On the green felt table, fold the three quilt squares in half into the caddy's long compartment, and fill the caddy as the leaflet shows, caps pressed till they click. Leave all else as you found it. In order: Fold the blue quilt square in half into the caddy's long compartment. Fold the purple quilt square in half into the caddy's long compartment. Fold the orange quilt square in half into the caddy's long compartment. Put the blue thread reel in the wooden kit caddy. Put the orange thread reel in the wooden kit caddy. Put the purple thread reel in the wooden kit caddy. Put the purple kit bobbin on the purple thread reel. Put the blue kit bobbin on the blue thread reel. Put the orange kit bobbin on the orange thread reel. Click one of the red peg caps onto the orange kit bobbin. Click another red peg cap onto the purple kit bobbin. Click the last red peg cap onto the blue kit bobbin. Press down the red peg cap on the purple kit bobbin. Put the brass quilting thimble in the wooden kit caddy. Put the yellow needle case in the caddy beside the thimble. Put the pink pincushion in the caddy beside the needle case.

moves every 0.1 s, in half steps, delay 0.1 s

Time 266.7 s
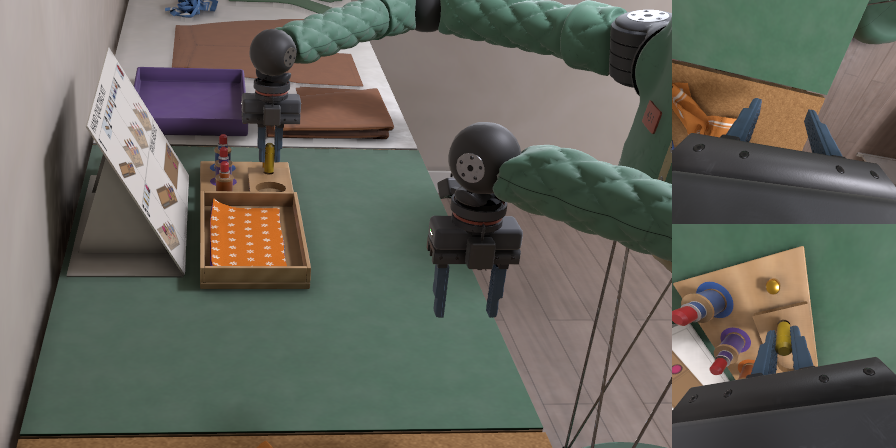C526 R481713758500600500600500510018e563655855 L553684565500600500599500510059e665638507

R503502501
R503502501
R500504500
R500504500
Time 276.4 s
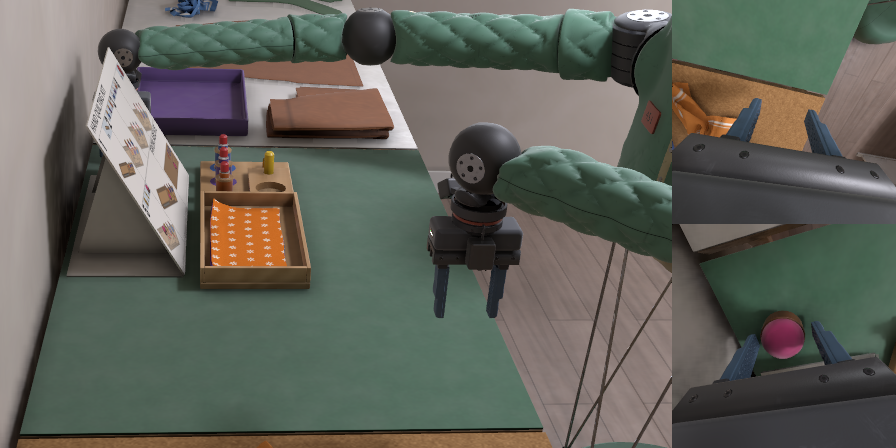C526 R406723778500600500600500510071e531659803 L553684564500600500599500510059e666639507

hold
R504498502500500500493
hold
R504498502500500500493
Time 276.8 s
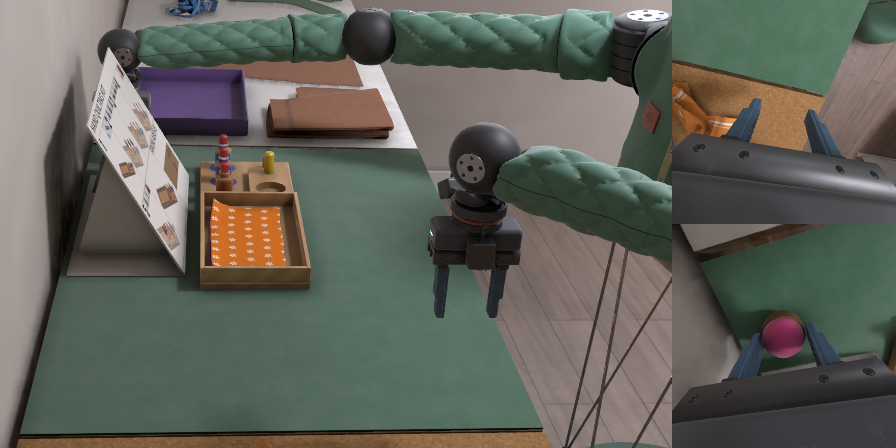C526 R406723778500600500600500510057e531659803 L553684564500600500599500510059e666639507

hold
R503498501500500500493
hold
R503498501500500500493
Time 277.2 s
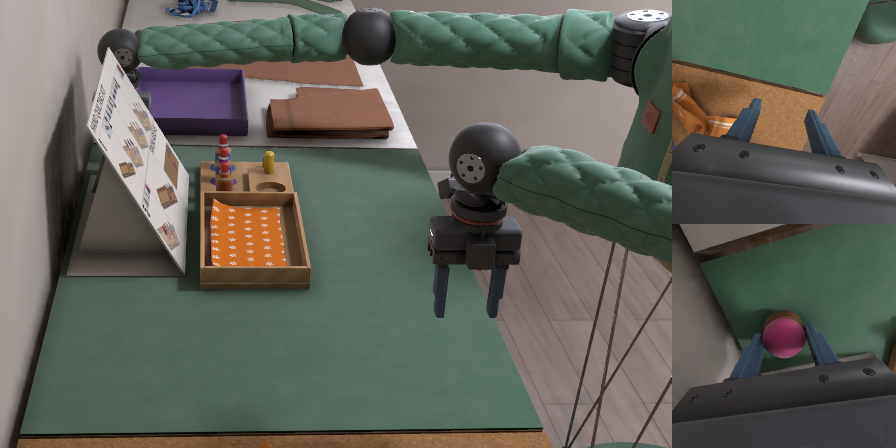C526 R406723778501600500600499510054e531659803 L553684564500600500599500510059e666639507

hold
hold
R504490502
R504482502
R506472501498500501500
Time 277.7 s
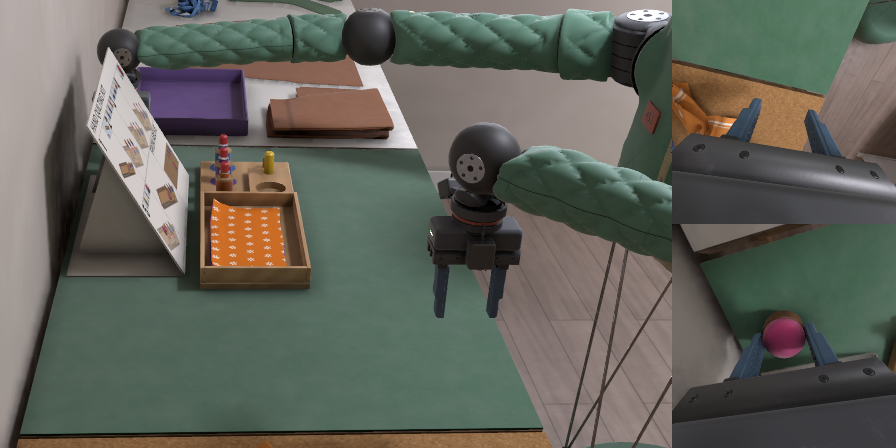C526 R406722778501600500600499510054e531659802 L552684564500600500599500510059e665639507

R506464501
R507454503e495482480
R511450503e497478488
R524448504498498501500
